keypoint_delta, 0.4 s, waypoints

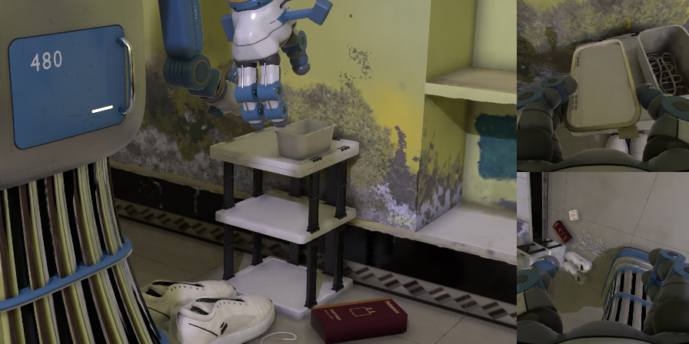R 33 209 1053, 31 92 25, -37 36 -86, 96, tips 0 -60 116, 16 58 118, -15 59 118. L -24 408 1778, 50 51 70, 75 14 -64, 68, tips 0 47 116, 15 -36 116, -15 -52 117. Camera 844, 0 29 96, 100 -1 0

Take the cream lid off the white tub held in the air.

R500500500502498504498501497t500500500i500500500m500500500 L512548518487500511509504490t500489499i500500500m502517499
